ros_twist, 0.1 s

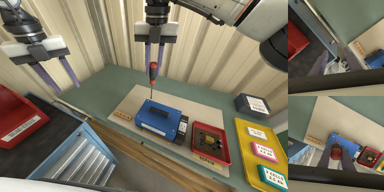R 505 23 285, -1 0 -100, -1 -100 0, 29. L 400 350 256, 0 0 -100, 68 -74 0, 53. Base. Head 8 45. Camera 151 11 498, 70 10 -71, 14 -99 0

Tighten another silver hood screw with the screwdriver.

right_twist: {linear: {x: 0.011, y: 0.062, z: 0.009}, angular: {x: 0.00, y: 0.05, z: 1.58}}
right_gripper: {position: 0.000}
left_twist: {linear: {x: 0.000, y: 0.000, z: 0.000}, angular: {x: 0.00, y: 0.00, z: 0.00}}
left_gripper: {position: 0.054}
cmd_vel: {linear: {x: 0.000, y: 0.000}, angular: {z: 0.00}}
head: {pan: 0.00, tilt: 0.00}
